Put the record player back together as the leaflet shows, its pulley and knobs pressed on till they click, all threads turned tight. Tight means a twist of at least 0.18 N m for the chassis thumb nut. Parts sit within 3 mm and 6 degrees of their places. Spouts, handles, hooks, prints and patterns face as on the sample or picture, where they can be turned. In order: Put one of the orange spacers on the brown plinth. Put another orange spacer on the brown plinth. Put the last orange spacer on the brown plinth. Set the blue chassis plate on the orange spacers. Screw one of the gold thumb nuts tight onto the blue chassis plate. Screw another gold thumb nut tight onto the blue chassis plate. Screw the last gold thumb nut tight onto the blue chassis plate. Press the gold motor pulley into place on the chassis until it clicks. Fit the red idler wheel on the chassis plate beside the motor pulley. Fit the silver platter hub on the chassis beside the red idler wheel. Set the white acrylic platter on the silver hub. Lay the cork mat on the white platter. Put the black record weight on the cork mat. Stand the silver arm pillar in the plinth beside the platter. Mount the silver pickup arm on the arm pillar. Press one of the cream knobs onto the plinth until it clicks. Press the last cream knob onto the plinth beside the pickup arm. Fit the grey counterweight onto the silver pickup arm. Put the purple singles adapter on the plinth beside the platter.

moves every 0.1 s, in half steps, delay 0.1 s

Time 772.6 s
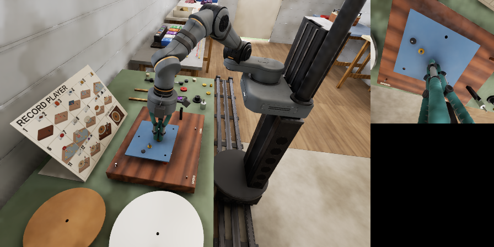C541 R481635383489599496417493555009e527540426

R500512500
R501514502
R501516502
R500514500
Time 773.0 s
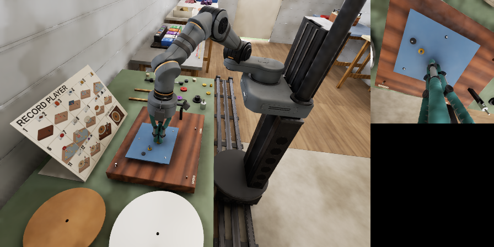C541 R482639383489599496417493555009e526542425

R500506500
hold
hold
R501500502500500500519
hold
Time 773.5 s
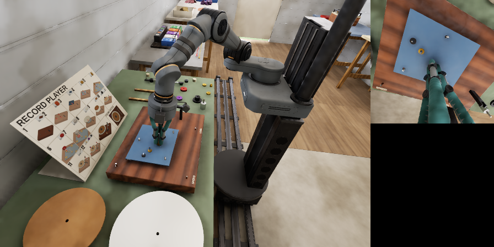C541 R481641382489599495417493555009e526542425

hold
hold
hold
hold
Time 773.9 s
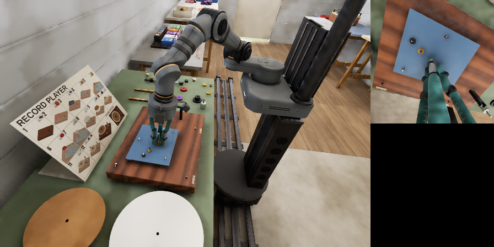C541 R481641383489599495417493555028e526542425

hold
hold
R500480500500498500500
R501454502
R502426510502494499500
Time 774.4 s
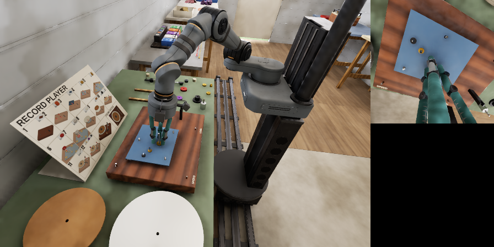C541 R481636383489599495417493555028e527540426

R503414526502492499500e516460531
R504432558502490499500
R505464590501490497516
R507494606503490497500
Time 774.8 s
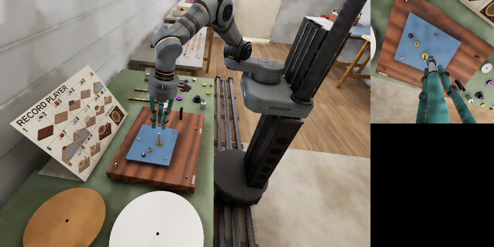C541 R482622394489599495413493549029e530531437

R506512609503490497500
R508518608503490497500
R509520610501492497500
R508518608501492497500
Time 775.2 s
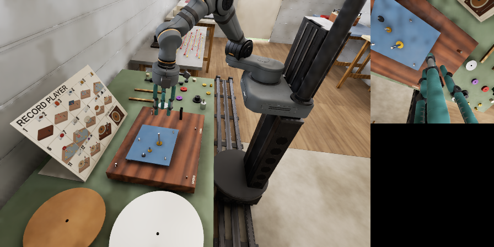C541 R484625418491599496410493542044e533526452

R508518608503490497500
R506518609504490499500
R506520609502490499500
R508518608501492497500
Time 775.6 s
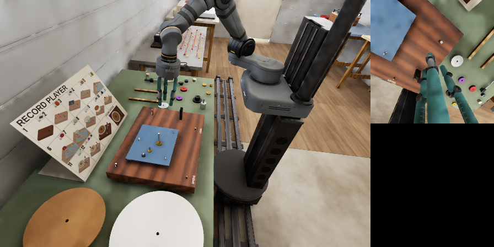C541 R485630441492600496407494535044e536524466

R509520610503492497500
R506520609503490497500e508506561
R507518606501490497500
R508518608501492497500
